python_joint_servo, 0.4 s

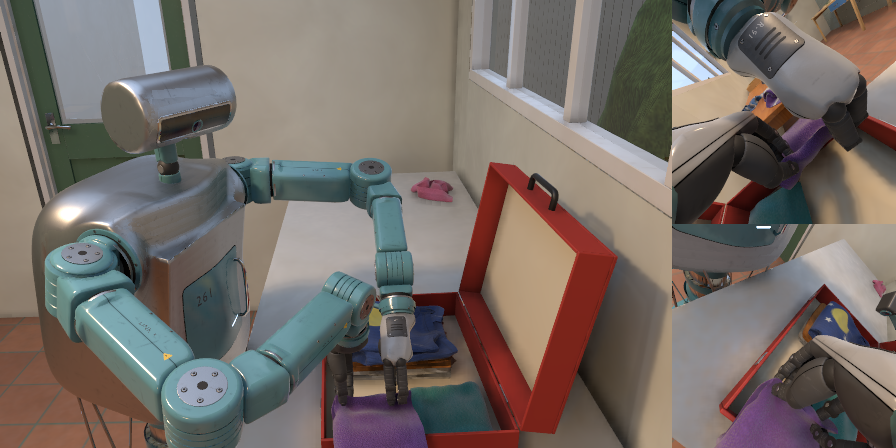R joints 83 30 -80 106 87 -80 -35, 420 -73 104, 10 -30 -95, -31 90 -31, 0, tips 16 42 123, 21 57 126, 4 54 125. L joints 97 24 -106 95 85 -26 1, 504 -45 104, 6 -17 -98, -31 93 -18, 4, tips 18 -37 123, 21 -58 125, 4 -56 124. Torso joints 259. Base. Camera 676 -807 749, -30 87 -38, 95 31 -5
right.servo_j([1.451, 0.515, -1.402, 1.850, 1.522, -1.391, -0.605])
right.gripper.move(0.000)
right.move_thumb(0.016, 0.042, 0.123)
right.move_index(0.021, 0.057, 0.126)
right.move_middle(0.004, 0.054, 0.125)
left.servo_j([1.697, 0.410, -1.845, 1.658, 1.484, -0.461, 0.026])
left.gripper.move(0.004)
left.move_thumb(0.018, -0.037, 0.123)
left.move_index(0.021, -0.058, 0.125)
left.move_middle(0.004, -0.056, 0.124)
torso.move(0.259)
base.move(0.000, 0.000, 0.000)

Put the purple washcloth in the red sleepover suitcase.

right.servo_j([1.405, 0.423, -1.443, 1.821, 1.442, -1.348, -0.541])
right.move_thumb(0.018, 0.062, 0.113)
right.move_index(0.020, 0.040, 0.118)
right.move_middle(0.005, 0.049, 0.121)
left.servo_j([1.657, 0.507, -1.881, 1.725, 1.440, -0.418, 0.000])
left.gripper.move(0.000)
left.move_thumb(0.018, -0.060, 0.114)
left.move_index(0.020, -0.041, 0.118)
left.move_middle(0.004, -0.049, 0.121)
